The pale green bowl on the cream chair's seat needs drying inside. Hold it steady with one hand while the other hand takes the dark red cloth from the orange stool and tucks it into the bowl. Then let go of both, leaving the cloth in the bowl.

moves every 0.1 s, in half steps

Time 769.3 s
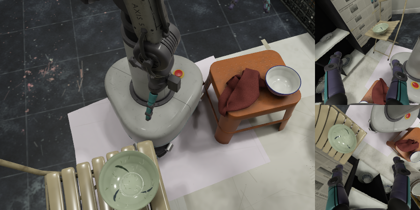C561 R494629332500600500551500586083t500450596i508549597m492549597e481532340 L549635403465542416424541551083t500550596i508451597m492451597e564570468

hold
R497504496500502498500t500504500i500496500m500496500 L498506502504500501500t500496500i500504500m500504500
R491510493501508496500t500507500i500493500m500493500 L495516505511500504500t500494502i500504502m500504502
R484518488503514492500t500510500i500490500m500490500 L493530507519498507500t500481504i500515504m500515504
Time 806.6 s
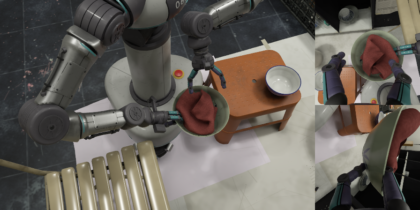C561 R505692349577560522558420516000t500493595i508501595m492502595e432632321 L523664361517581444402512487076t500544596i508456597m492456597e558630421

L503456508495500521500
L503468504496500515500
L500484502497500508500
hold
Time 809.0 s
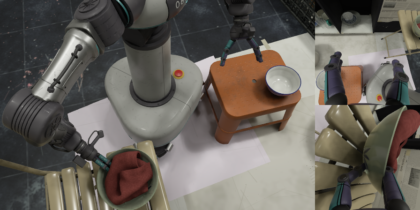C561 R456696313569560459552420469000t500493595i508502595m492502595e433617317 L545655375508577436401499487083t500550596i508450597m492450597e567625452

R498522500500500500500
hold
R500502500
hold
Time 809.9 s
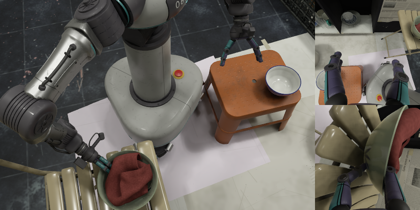C561 R456699313569560459552420469004t500492594i508507596m492508596e430619319 L545655375508577436401499487083t500550596i508450597m492450597e567625452

R492488503t500471501i500528501m500529500
R485476508t500484500i500516500m500516499
R481466511t500495499i500507499m500506499
R478458513
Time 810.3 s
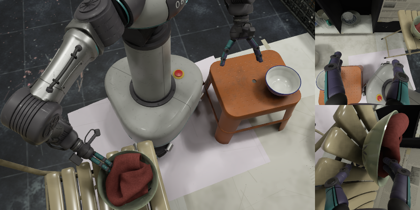C561 R453694314569560459552420469055t500466596i508532597m492533597e435616316 L545655375508577436401499487083t500550596i508450597m492450597e567625452

R478444513t500501500
R482428513
R485420510
R487420506
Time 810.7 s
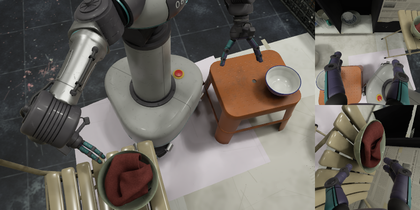C561 R449680317569560459552420469054t500467596i508533597m492533597e447611312 L545655375508577436401499487083t500550596i508450597m492450597e567625452

R490430503e536474495
R495446505e516472500
R496468503e506480501
R498488500
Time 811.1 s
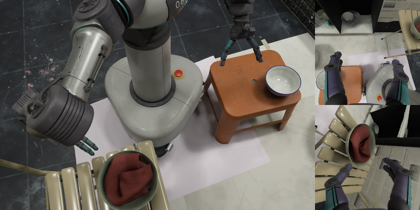C561 R447668318569560459552420469054t500467596i508533596m492533597e452606311 L545655375508577436401499487083t500550596i508450597m492450597e567625452

hold
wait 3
R498500502
R496500503
R498500500
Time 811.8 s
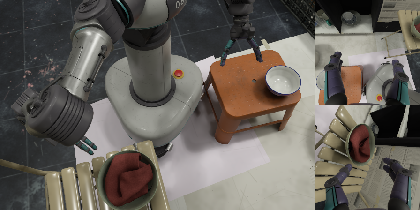C561 R447668318569560459551420469054t500467596i508533596m492533597e452606311 L545655375508577436401499487083t500550596i508450597m492450597e567625452

hold
hold
hold
hold
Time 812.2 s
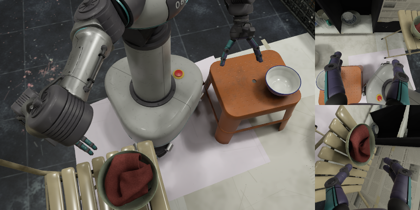C561 R447668318569560459552420469054t500467596i508533596m492533597e452606311 L545655375508577436401499487083t500550596i508450597m492450597e567625452

hold
hold
hold
hold
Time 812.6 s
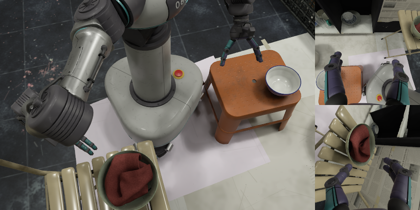C561 R447668318569560459552420469054t500467596i508533596m492533597e452606311 L545655375508577436401499487083t500550596i508450597m492450597e567625452

done
